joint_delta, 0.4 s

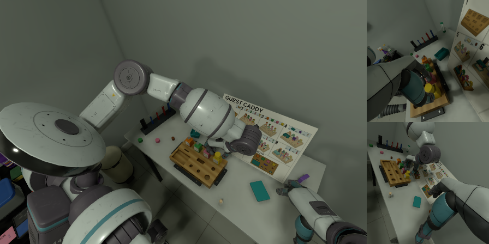R joints 25 69 60 116 103 -106 -14, 454 -565 1064, 0 1 -100, 83 56 0, 119, tips 21 -14 152, 30 130 154, 6 130 155. L joints 162 -20 -120 80 131 -98 173, 590 -248 917, 0 0 -100, 6 -100 0, 37, tips 22 -29 153, 34 -87 155, 9 -87 155. Torso joints 279. Camera 221 -454 1634, 45 50 -74, 63 -76 -13

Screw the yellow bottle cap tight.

R500500500501500500500500t500500500i500500500 L500497489504503512496482t500489500i500509500m500508500
